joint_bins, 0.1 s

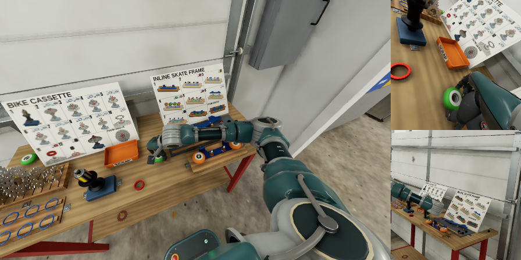R joints 63 40 -82 113 44 -60 40, 496 5 19, 0 0 -100, 79 62 0, 35, tips 15 12 124, 15 80 125, 6 44 69, -10 41 61, -21 40 55. Torso joints 697. Base. Head -23 48. Camera 126 -34 567, 62 -26 -74, -39 -92 0

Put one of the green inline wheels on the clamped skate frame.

128 128 128 128 128 128 128 54 128 128 128 128 128 128 128 128 128 128 128 128 128 128 127 128 128 128 128 128 128
